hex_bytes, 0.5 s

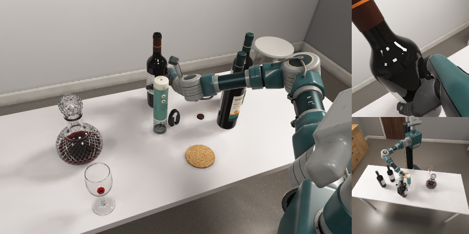R -48 663 919, -81 53 25, 30 1 95, 68, tips 16 9 124, 20 99 126, 4 86 125, -12 90 122, -28 93 108. Camera 1516, 4 67 74, 100 -6 0

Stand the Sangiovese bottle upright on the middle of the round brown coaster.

8A27F977A8008008007558008008008058277F88008008007FF8137FF800800800
